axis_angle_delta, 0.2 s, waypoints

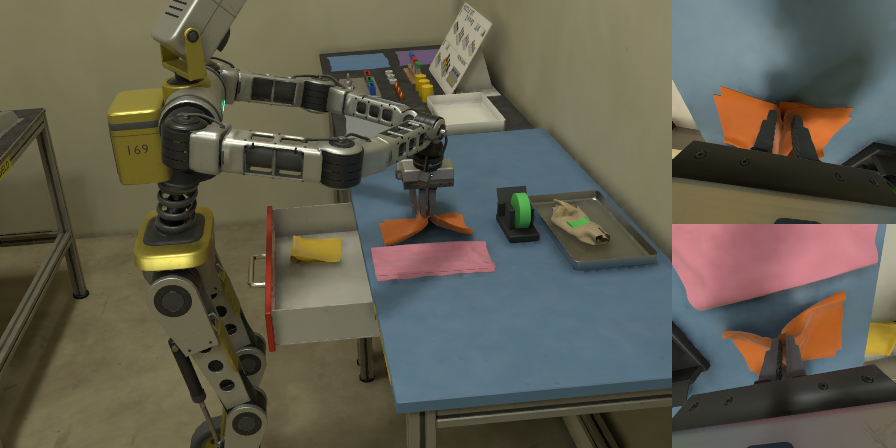R 548 -62 947, 0 12 -99, -100 5 0, 7. L 552 30 912, -1 -31 -95, 100 -4 0, 21. Base. Camera 239 -1640 1713, 6 90 -44, 99 -9 -6

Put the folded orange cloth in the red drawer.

right position: 0.0 0.0 0.0
left position: -0.1 -0.1 -0.5; rotation: -1.00 -0.06 0.00 1.8
base: 0.0 0.0 0.0
